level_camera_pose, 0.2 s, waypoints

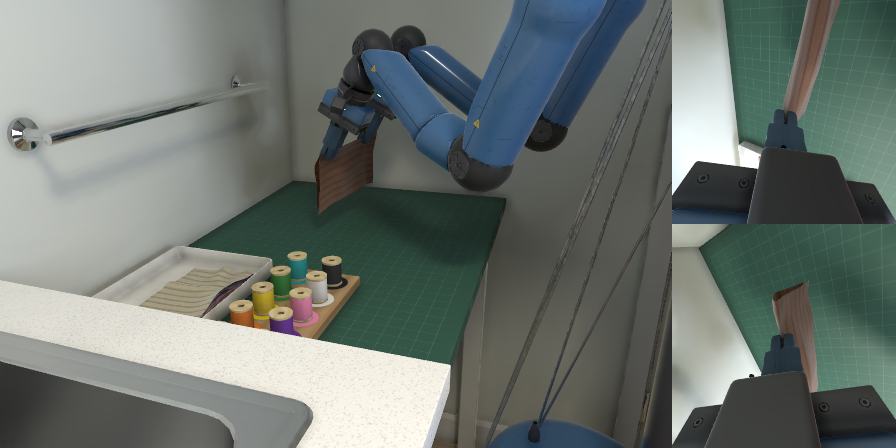R 59 260 1274, -39 89 22, 78 45 -44, 2. L -22 261 1131, -39 89 22, 77 45 -44, 2. Base. Camera 437, -1 35 94, 100 3 0
R515565569461589522578545456002 L494565533461589522577545456002 B500500500

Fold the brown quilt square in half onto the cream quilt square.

R506565566461589522578545456001 L484565531460589522578545457000
